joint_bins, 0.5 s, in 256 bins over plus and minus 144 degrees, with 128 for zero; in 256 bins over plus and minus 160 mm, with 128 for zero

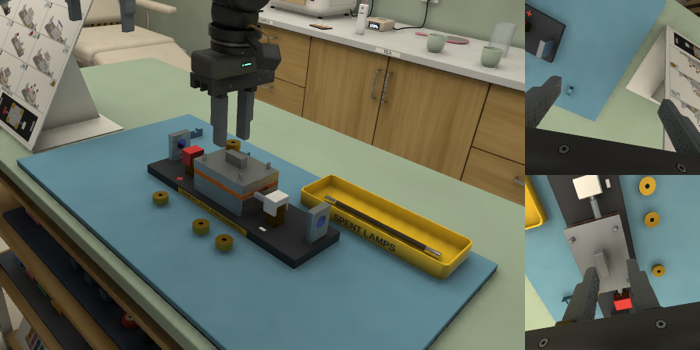R joints 118 22 -126 92 -64 24 84, 574 -228 989, 1 0 -100, -96 29 -1, 32. L joints 121 -7 -128 53 -76 48 146, 626 69 1098, 0 0 -100, 0 100 0, 110. Torso joints 712. Camera 50 -554 1258, 78 40 -48, 49 -87 7

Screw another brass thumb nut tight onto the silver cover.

125 138 130 143 127 118 82 75 128 128 128 128 128 128 128 255 128
